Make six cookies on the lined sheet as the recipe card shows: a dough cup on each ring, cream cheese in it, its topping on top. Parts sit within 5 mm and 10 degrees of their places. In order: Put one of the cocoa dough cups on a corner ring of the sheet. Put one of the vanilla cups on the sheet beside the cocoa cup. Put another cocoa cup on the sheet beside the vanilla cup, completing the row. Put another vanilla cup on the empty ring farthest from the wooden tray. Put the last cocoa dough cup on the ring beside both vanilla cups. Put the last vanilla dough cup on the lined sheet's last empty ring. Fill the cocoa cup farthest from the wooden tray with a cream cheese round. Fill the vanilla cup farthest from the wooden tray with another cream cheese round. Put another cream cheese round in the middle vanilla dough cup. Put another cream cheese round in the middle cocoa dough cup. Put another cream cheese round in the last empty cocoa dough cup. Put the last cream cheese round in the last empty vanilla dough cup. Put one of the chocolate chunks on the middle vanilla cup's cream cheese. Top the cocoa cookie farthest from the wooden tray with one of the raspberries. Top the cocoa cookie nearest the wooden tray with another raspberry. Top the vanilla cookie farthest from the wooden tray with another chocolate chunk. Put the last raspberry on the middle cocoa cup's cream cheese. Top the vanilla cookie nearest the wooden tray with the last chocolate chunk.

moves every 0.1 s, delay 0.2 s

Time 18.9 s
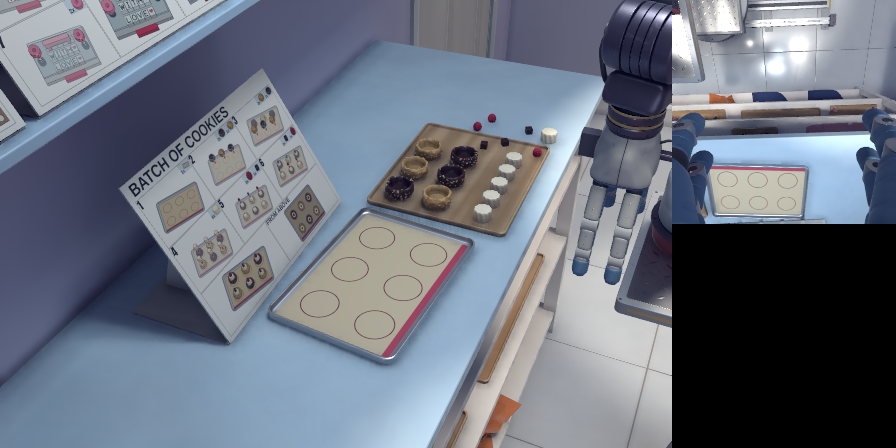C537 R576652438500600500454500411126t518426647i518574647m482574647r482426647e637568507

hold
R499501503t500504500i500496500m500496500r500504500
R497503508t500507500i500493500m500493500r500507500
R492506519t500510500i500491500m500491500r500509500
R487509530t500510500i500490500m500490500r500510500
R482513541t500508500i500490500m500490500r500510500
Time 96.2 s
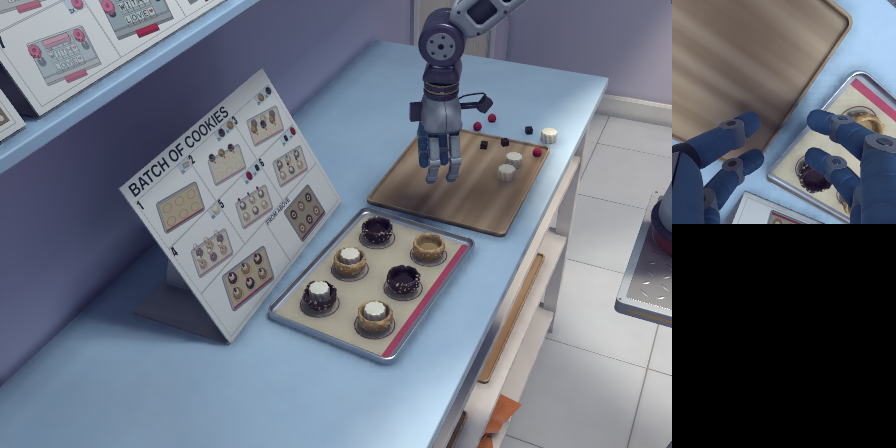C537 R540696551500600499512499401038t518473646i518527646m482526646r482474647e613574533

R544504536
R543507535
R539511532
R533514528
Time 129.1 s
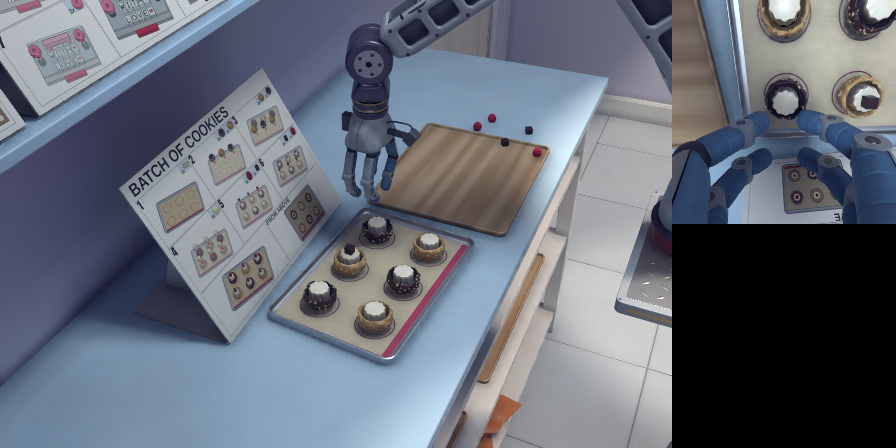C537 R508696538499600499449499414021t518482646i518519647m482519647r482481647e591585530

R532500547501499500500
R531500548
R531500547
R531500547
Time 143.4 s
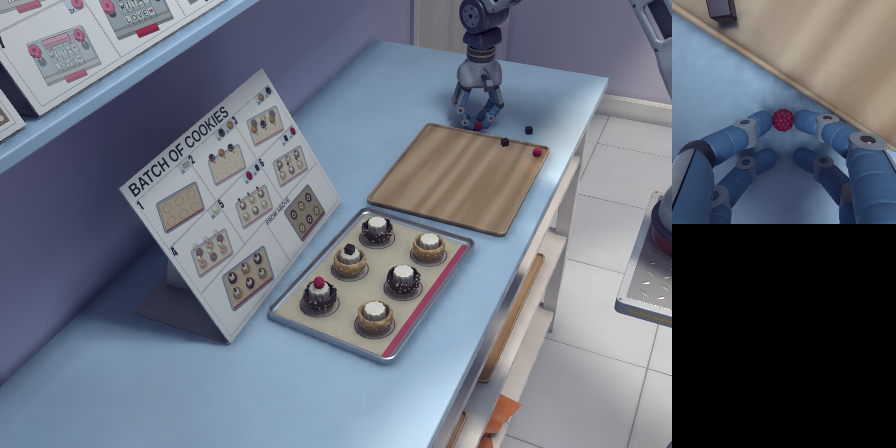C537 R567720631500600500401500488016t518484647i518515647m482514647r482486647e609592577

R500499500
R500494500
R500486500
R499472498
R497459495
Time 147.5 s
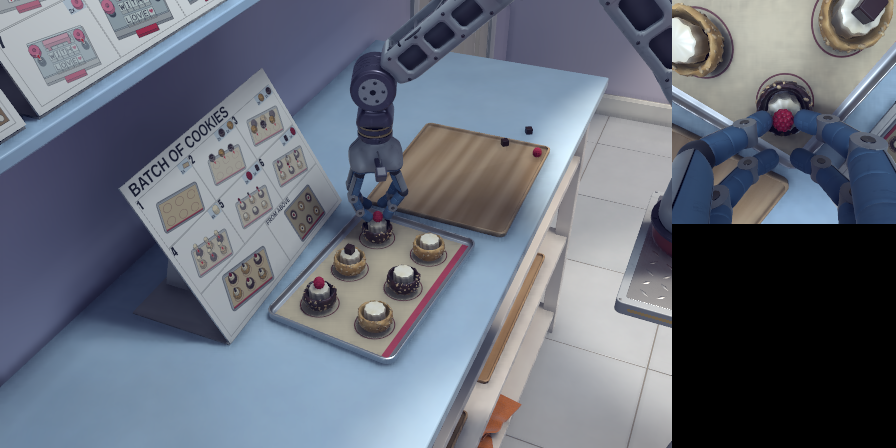C537 R507710536500600500401500490018t518483647i518517647m482513646r482487646e583590529

R500500500t500498500i500503500m500503500r500497500
Ri500502500m500503500r500496500
R500499501m500503501
R500494501m500503501
R501487501t500502500i500498500m500500501r500500501
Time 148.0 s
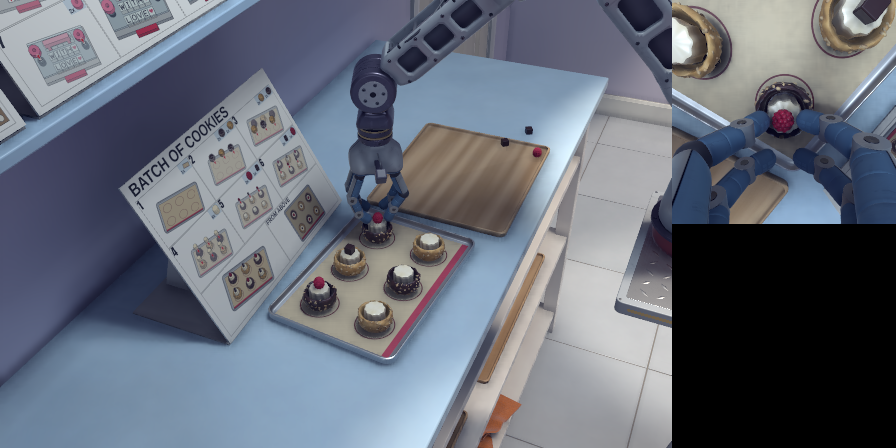C537 R507710535500600500401500490022t518481647i518519647m482516646r482483646e583591529

R505477504t500502499i500497499m500499499r500501500
R511471511t500502500i500498500m500499500r500500501
R522473522t500501500i500499500r500501500
R531481532
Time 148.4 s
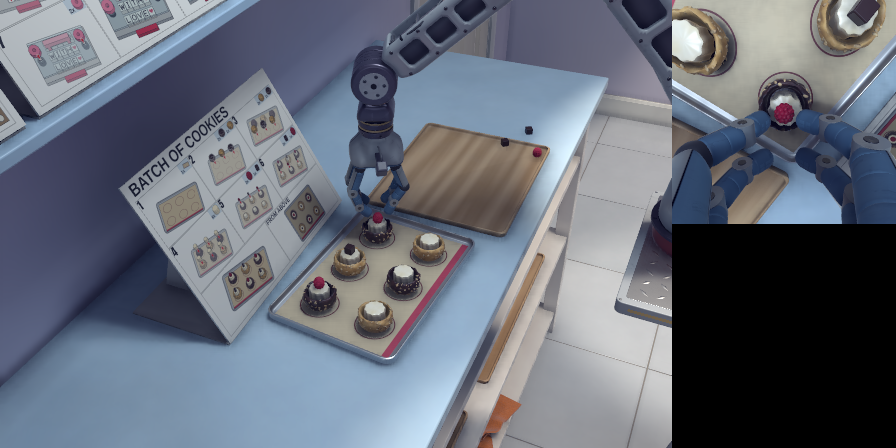C537 R509704537500600500401500490018t518483646i518517647m482517646r482483646e588587529

R537489538
R539495540
R540499540
R539500540
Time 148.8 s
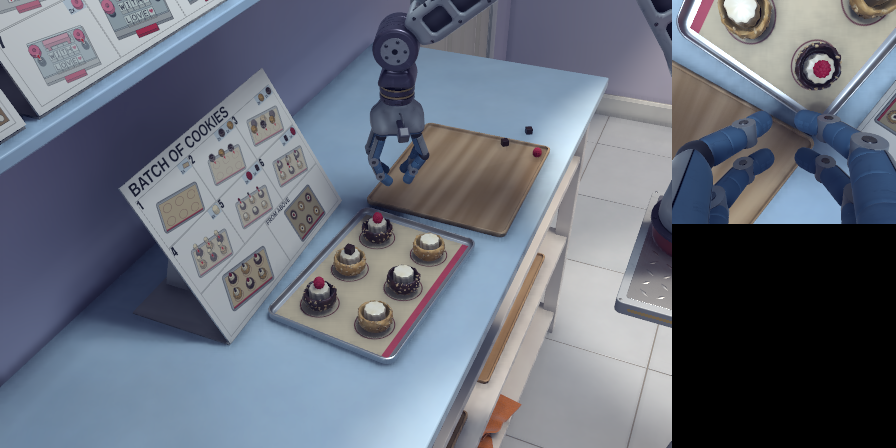C537 R521697550500600500401500490017t518483647i518517647m482517647r482483647e600580534

R539500540
R539500540
R539500540501501500500
R539500540
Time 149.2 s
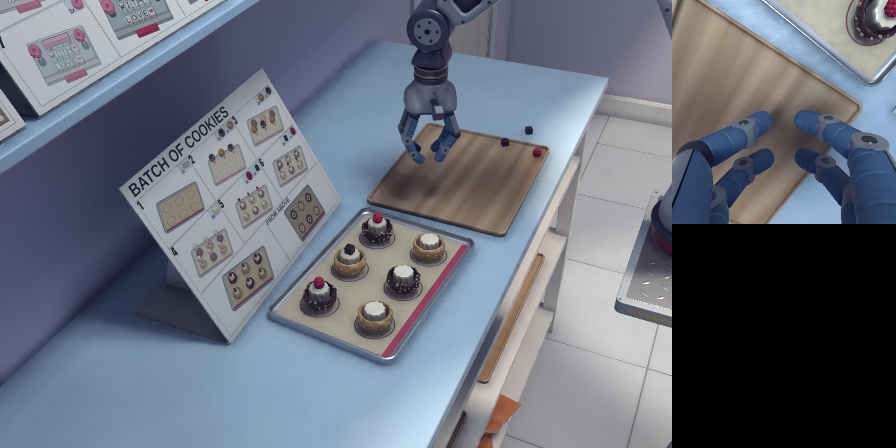C537 R537696566500600499401499490017t518483647i518517647m482517647r482483647e609576540

R540500540
R539500540
R539500540
R539500540
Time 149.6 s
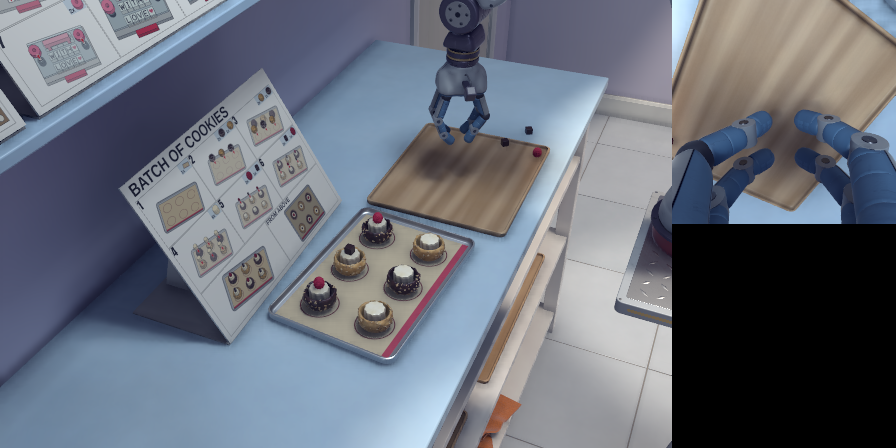C537 R553696582499600500400499490017t518483647i518517647m482517647r482483647e617574544

R540500540500501499500
R539501540
R539502540
R539503539501500499500
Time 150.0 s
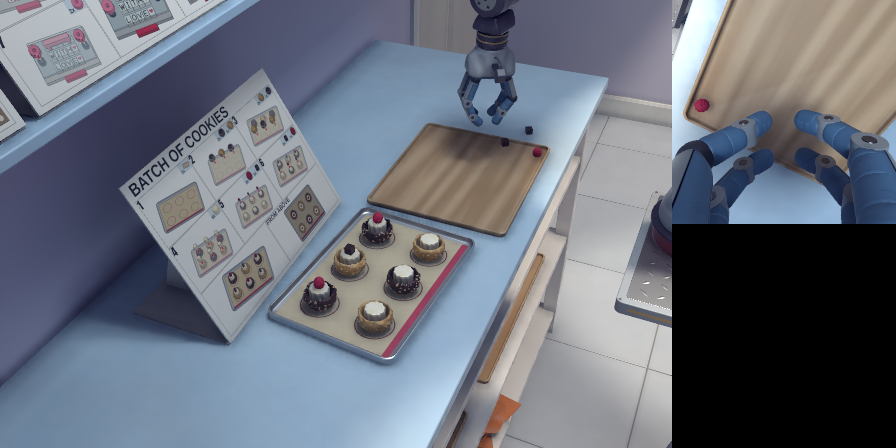C537 R569697598499600499400499491017t518483647i518517647m482517647r482483647e623574549

R539506539
R538510539
R534515535
R528518529
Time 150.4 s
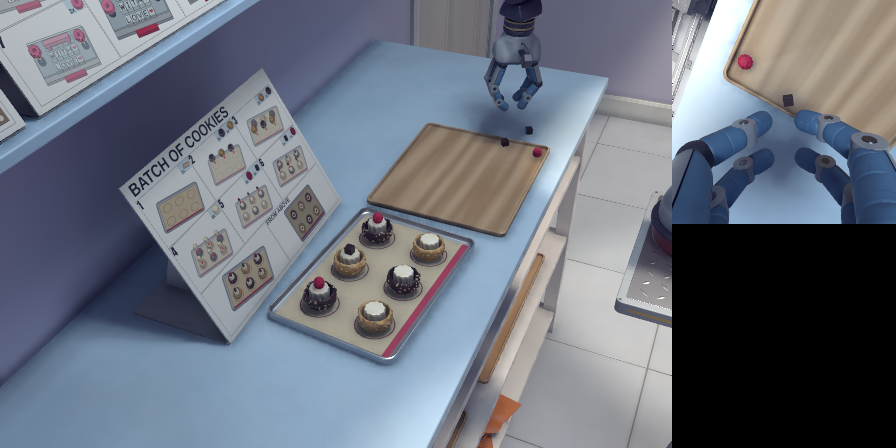C537 R584698614500600499400500491017t518483647i518517647m482517647r482483647e627575557

R518518518
R509515509
R502509502
R500503501
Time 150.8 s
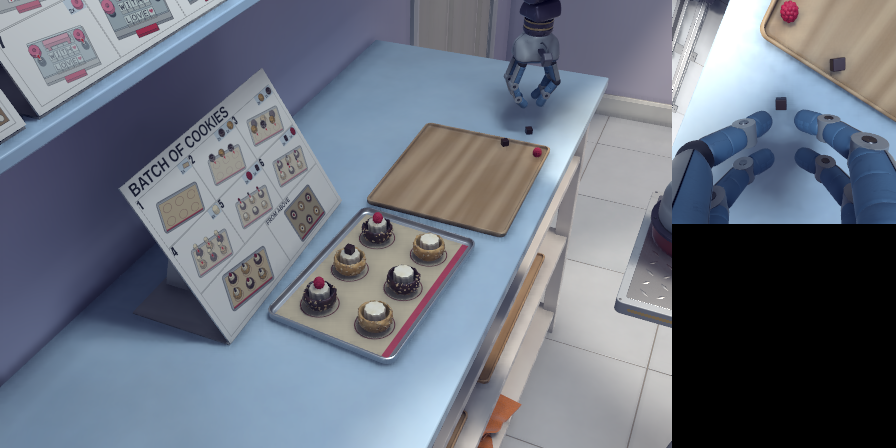C537 R594705624500600499400500491017t518483647i518517647m482517647r482483647e628578564

hold
hold
R499505500
R499511500500501500500
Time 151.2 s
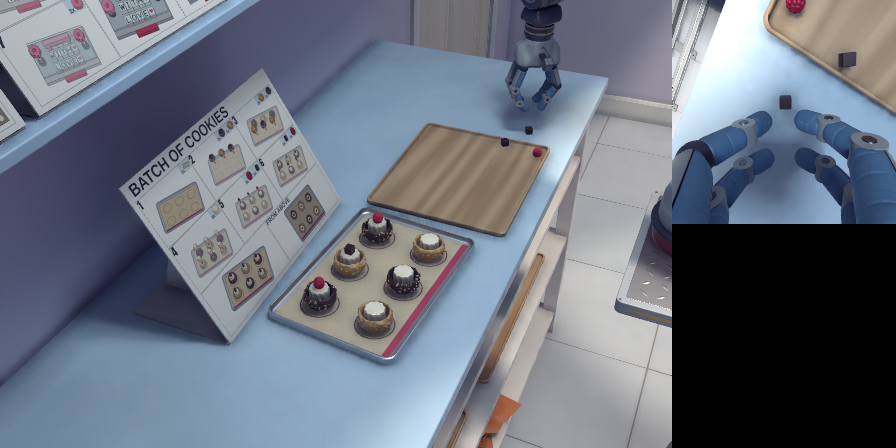C537 R595707625500600500400500491017t518483647i518517647m482517647r482483647e627578565

R499520500
R500524500500502500500
R500524501
R500520501
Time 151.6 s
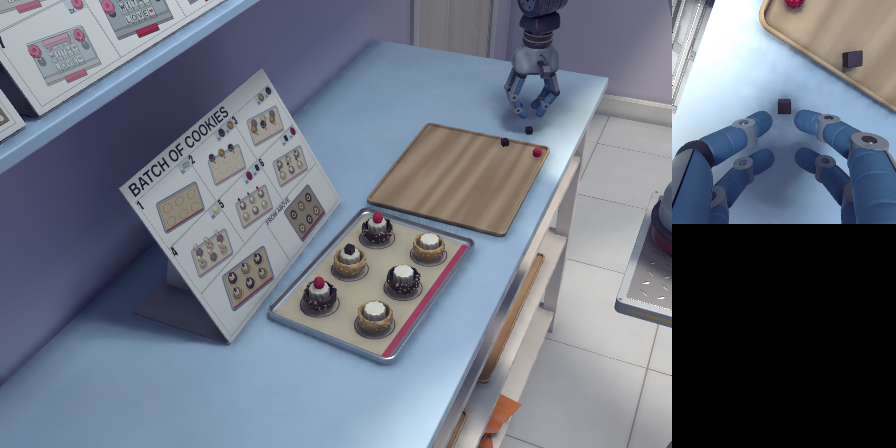C537 R594713625500600500400500493017t518483647i518517647m482517647r482483647e625581569

R500514500
R500509499t500502500i500498500m500498500r500502500
R500504500t500505500i500494500m500495500r500505500
R500503500t500505500m500495500
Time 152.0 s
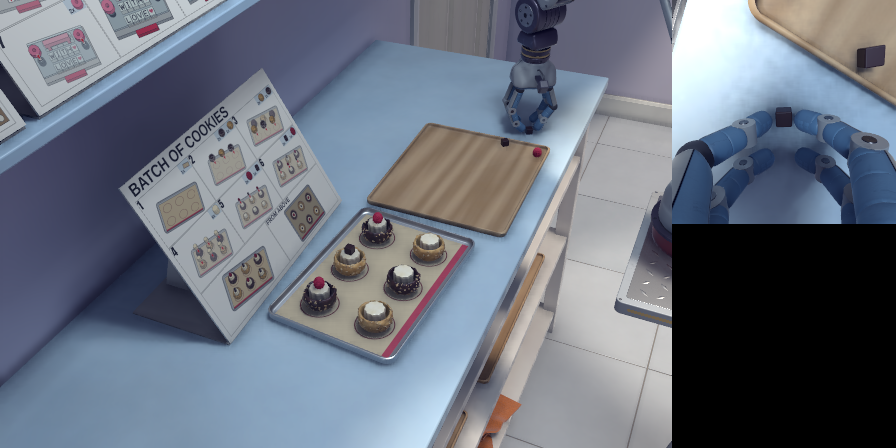C537 R594720625500600500400500493017t518484647i518516647m482517647r482484647e623583573

R500501500t500505500i500494500m500494500r500505500
Rt500500499i500499499m500494500r500505500
Rm500494500r500505500
R500499500m500494500r500505500
